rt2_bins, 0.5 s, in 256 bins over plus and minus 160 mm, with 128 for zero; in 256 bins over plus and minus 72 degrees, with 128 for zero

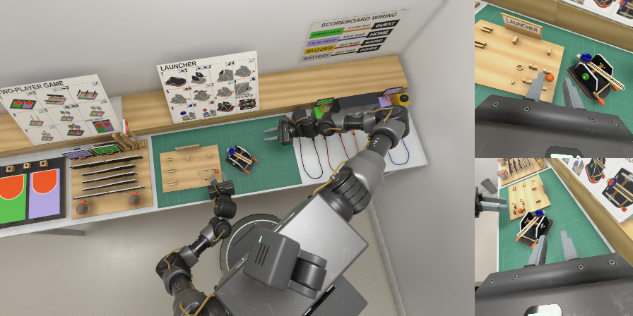R 437 -357 132, 57 60 -57, 72 -69 0, 28. L 455 -73 78, 71 -39 -59, -48 -88 1, 37. Base. Camera 177 57 1385, 21 -19 -96, -67 -74 0

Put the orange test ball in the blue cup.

0 128 128 128 128 128 128 190 127 130 125 128 128 130 169 128 128 128
